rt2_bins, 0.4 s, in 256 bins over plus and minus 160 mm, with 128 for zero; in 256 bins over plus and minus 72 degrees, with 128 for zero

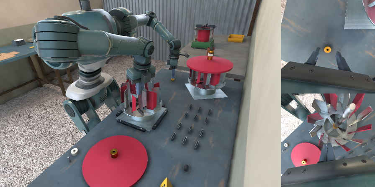R 321 -68 187, -20 8 -98, 43 90 -2, 0. L 295 422 50, 0 0 -100, 34 -94 0, 52. Base. Camera 663 -596 561, -46 72 -52, 86 51 -6

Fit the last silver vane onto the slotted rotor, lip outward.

0 128 128 121 127 129 129 254 128 128 128 128 128 128 134 128 128 128
